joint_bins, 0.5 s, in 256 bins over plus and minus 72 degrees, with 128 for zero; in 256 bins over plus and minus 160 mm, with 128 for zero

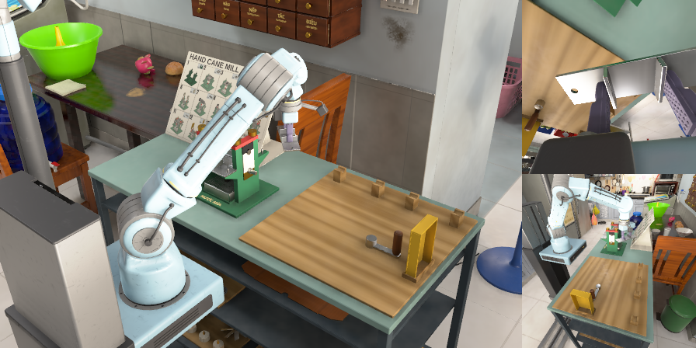R joints 34 43 59 92 -62 80 -125, 593 14 189, 0 0 -100, 69 72 0, 51. Torso joints 543. Base. Camera -562 -893 955, 64 57 -52, 65 -76 -3

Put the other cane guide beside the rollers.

114 127 138 125 122 140 81 148 128 128 128 128
